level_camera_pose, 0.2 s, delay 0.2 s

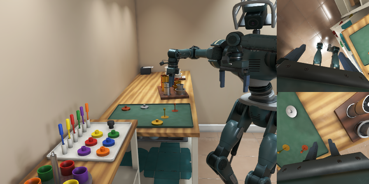R 199 393 1618, -9 99 4, 41 0 91, 35. L 403 285 1048, 0 100 0, -53 0 85, 110. Base. Camera 536, -2 26 97, 100 7 0
R550598654491599504541500591035 L601571512500600500447500585110 B500500500

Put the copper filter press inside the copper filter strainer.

R550603629496600500535501594035
